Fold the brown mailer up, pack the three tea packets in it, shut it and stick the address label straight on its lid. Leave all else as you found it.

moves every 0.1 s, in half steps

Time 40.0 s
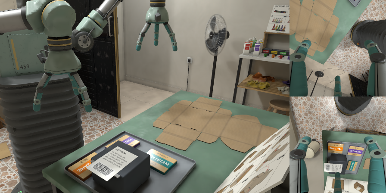C523 R446566398500600500587500548142t500418647i571541647m429541647e376518395 L512540482500600500412500452142t500582647i571459647m429459647e481473546

R496498502 L496498502t500499500i499501500m501500500
L490504507490500505500t500491500i492505500m508505500
L481514515473500516500t500488500i490506500m510506500
L473522520456498525500t500489500i490505500m510506500
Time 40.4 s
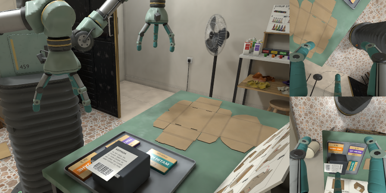C523 R446566398500600500587500548142t500418647i571541647m429541647e376518395 L511540482497600496413496452131t500574647i564464647m436463647e482475549

L469526520446496531500t500492500i490505500m509505500
L469524512440494530500t500494500i490505500m510505500
L470520502438492530500t500495500i491506500m510505500
L472516492436488528500t500495500i491506500m509506500
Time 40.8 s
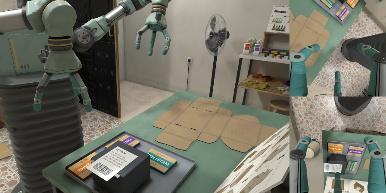C523 R446566399500600500587500549142t500418647i571541647m429541647e376518395 L506545484481590461418463456104t500563647i551471647m450470647e488494569

R496498498 L477514485436484526500t500493500i490506500m509506500e507630587
L483512481436480526500t500492500i490506500m510506500e491610576
L491510479436476524500t500491500i490506500m510506500
L499512478438472524500t500492500i490506500m510506500
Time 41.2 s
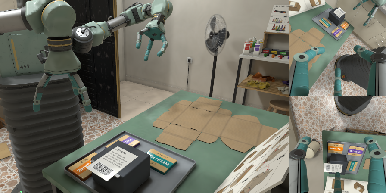C523 R446566398500600500587500548142t500418647i571541647m429541647e376518395 L504547480475568431429439465079t500553647i539478647m461478647e487512582

L507516476440466524500t500492500i489506500m511506500
L514524473446462527500t500492500i495502500m506503500
L518534469452460525500t500489500i495503500m505503500
L518544465460462526500t500488500m503502500
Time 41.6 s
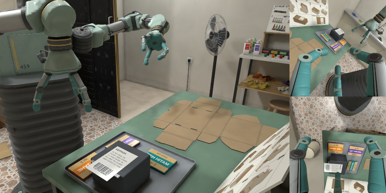C523 R446566398500600500587500548142t500418647i571541647m429541647e376518395 L507550475483542411446421473059t500541647i531482647m469482647e483523590

L516552461468464524500t500499499i497502499m503502499
L512546467479472519500t500490497i485508495m515508495
L505530478489482511500t500495500i499500500m501500500
Lt500491499i492505498m508504498
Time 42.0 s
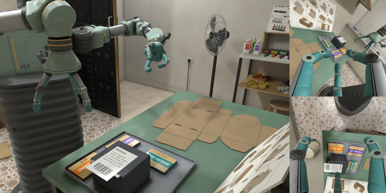C523 R446566398500600500587500548142t500418647i571541647m429541647e376518395 L509556470492531405457413476040t500533645i522487645m478487645e484530590

Lt500500501i506497502m494497502
Li505497501m495497501
hold
hold
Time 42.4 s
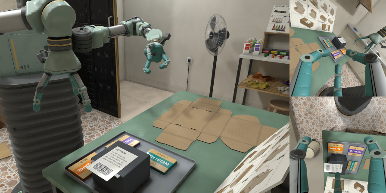C523 R446566398500600500587500548142t500418647i571541647m429541647e376518395 L509557470493530405458413475049t500533646i528484646m472484646e485530590

hold
hold
L496494502
L496492502
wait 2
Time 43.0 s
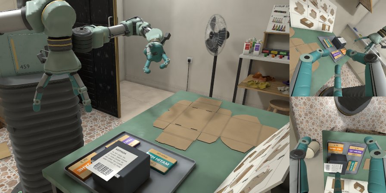C523 R446566398500600500587500548142t500418647i571541647m429541647e376518395 L509556470493530405458413475049t500533646i528484646m472483646e484529590

hold
L548476499489478477500
L600452498481458453500
L638424507472440434500
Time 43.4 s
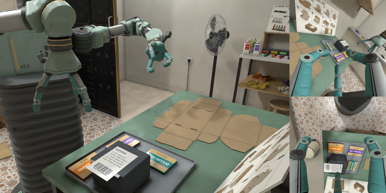C523 R446566398500600500587500548142t500418647i571541647m429541647e376518395 L515554470504527404453416475049t500533646i528484646m472483646e484530590

L647406521469434426500
L638388539467430424500
L621382552469432426500
L583408545477450444500
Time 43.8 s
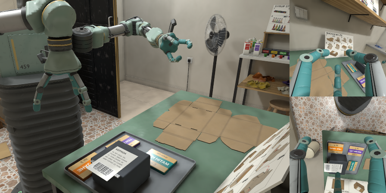C523 R446566398500600500587500548142t500418647i571541647m429541647e376518395 L539538474543501410433434467050t500533646i528483646m472483646e484529591

L544442531486470467500
hold
L504488506496494494500
hold
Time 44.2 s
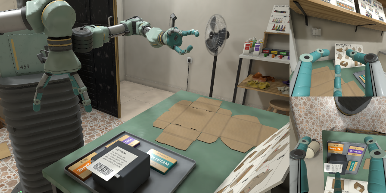C523 R446566398500600500587500548142t500418647i571541647m429541647e376518395 L545531478554489416429441462050t500533646i528483646m472483646e484529591

hold
hold
R485496489494486500500t500504500i497498500m503498500 L487516453496500500500
R473494478486474499500t500512500i490494500m510494500 L474538408494500502500e573526428
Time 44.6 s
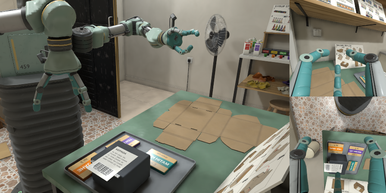C523 R446566398500600500587500549142t500418647i571541647m429541647e376518395 L545531478554489417429442462050t500533646i528483646m472483646e485529590

R462494468482462499500i490494500m510494500 L462556371496500504500
R458494463480458501500t500509499i491495499m509495499 L456562363500498506500
R454494465480456503500t500506500i491495500m509495500 L452562369505494510500
R454492467480456503500t500505500i490495500m510495500 L449558379509492513500
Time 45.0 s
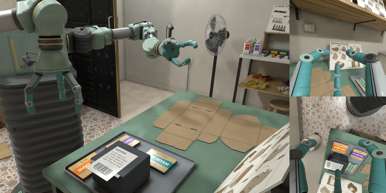C523 R441565393501600491576505564118t500432647i558533647m442533647e370519391 L540540459554488417430439463050t500533646i528483646m472483646e499535574

R452492471480454505500t500506500i490494500m510494500 L451552391513492517500
R452494469482454505500t500507500i490494500m510494500 L452544399515492521500
R454494471482454507500t500508500i490494500m510494500 L456536409517492523500
R454496471484456507500t500508500i490494500m510494500 L457528419514492527500
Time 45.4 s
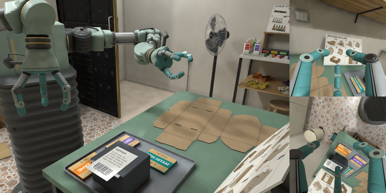C523 R433565387502598480556516582091t500441647i544526647m456526647e363521388 L533549440559500419439435455050t500533646i528483646m472483646e508542557

R454496473483456509500t500508500i490494500m510494500 L458520429514490529500
R454496473483456509500t500508500i490494500m510494500e467528482 L460514439512490531500
R456496473485456509500t500509500i490494500m510494500e463530482 L459506449512490533500
R456496473485456509500t500511500i495497500m505497500e461534482 L459502457512490535500
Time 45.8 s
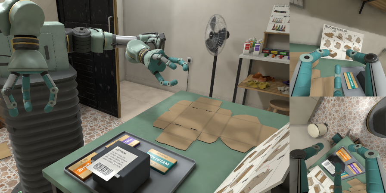C523 R426564382504596472534525591066t500452647i533519647m468519647e357524385 L527553429562515423452430448050t500533646i528483646m472483646e513546542

R456496473485456509500t500512500i496498500m504498500 L454498463512490537500e513494413
R456496473485456509500t500512500 L452498469514490537500e511486417
R458494471488456507500t500507498i488493496m512493496 L450500471516490535500
R458494467488458507500t500503500i499500500m501500500e453530485 L448502471518490535500
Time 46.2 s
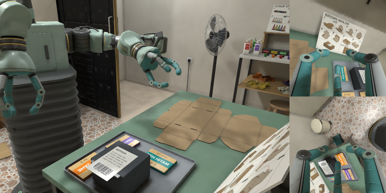C523 R421564379506594467513532594051t500465647i529517647m471517647e350528382 L521553425562530427467426442050t500533646i528483646m472483646e515545529

R454494459490462505500t500501500e451524487 L446506467518488535500
R451494453490464505500e443528486 L444506462518488537500
R447492447492468503500 L440506458518484539500
R443492446494470504500m499500500 L437506454517482541500
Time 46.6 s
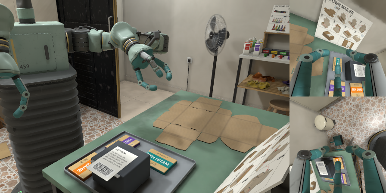C523 R413563371511592463490538592049t500467646i528516647m472517647e342532380 L512555419557551436488427432050t500533646i528483646m472483646e515542514

R447492451494470502500 L429508450515480545500
R454492459492468502500 L421508447515480549500
R460492465490466501500 L413510447515480555500
R462492468488464503500e456536497 L405512448516480559500
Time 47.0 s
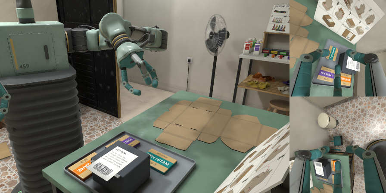C523 R406562364517591462474541587049t500467646i528517647m472516647e333538379 L501558411548569446514434426050t500533646i528483646m472483646e511535498

R458492463488466503500 L397514452518482563500
R458492461488468503500 L395514455518484561500
R468494472490478501500 L418508469513490547500
R479496485
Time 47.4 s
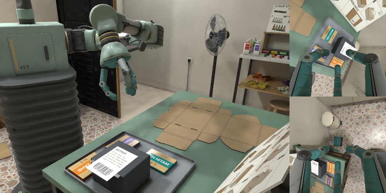C523 R400562358522589460459546579049t500467646i528517647m472516647e326543379 L485561404527586457540449423050t500533646i528483646m472483646e506530485

hold
hold
hold
hold
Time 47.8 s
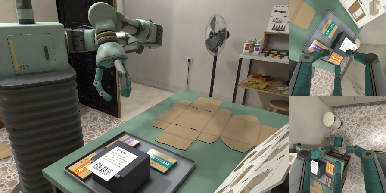C523 R399561357523588459457547577049t500467646i528517647m472516647e325544379 L483561403523588459543453423050t500533646i528483646m472483646e506530484

L498498500
hold
hold
R498494504
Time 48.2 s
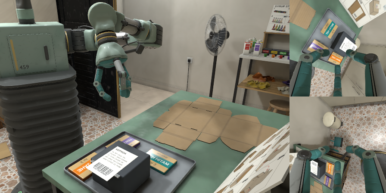C523 R399562357523588459457547577049t500467646i528517647m472516647e325544379 L483561403523588459543453423050t500533646i528483646m472483646e506530484

hold
hold
hold
hold
B500502502
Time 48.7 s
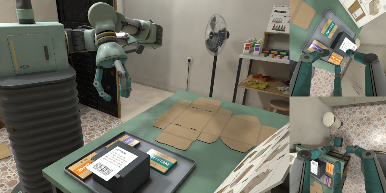C523 R399561357523588459457547577049t500467646i528517647m472516647e325544379 L483561403523588459543453423050t500533646i528483646m472483646e506530484

B500509506
B499520513
B499531521
B499540528
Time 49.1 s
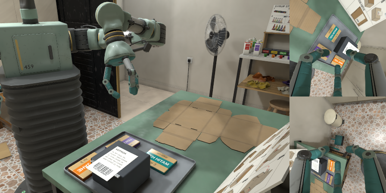C523 R406562360524588460456547576049t500467646i528517647m472516647e336544381 L489561408525588460544453424050t500533646i528483646m472483646e513530493

B498548534
B497555538
B497561542
B496565545
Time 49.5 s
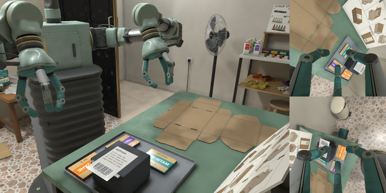C523 R445561379529588463447547570049t500467646i528517647m472516647e369543390 L521561437529588462553453430050t500533646i528483646m472483646e532530521

L500496504500500500500 B496567547
B496567547
L498496504 B496566547
R498498502 B496564545
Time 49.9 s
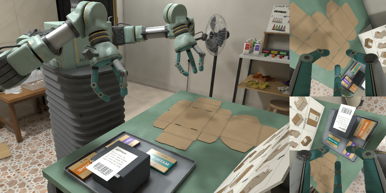C523 R486561407533588467437547562049t500467646i528517647m472516647e408544407 L553562474534588467563453438050t500533646i528483646m472483646e552529558

B497559541
B497553537
B498545532
B499537526
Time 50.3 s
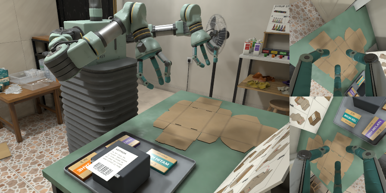C523 R516561434537588471431547555049t500467646i528517647m472516647e438544424 L575561508537588471569453446050t500533646i528483646m472483646e564529591

B499527519
B499517511
hold
hold
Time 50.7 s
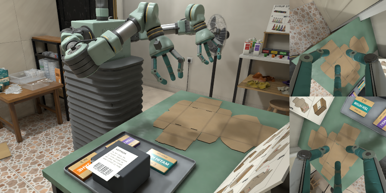C523 R525561443538588472429547552049t500467646i528517647m472516647e448544431 L582561520538588472571453448050t500533646i528483646m472483646e568529602

hold
hold
hold
hold
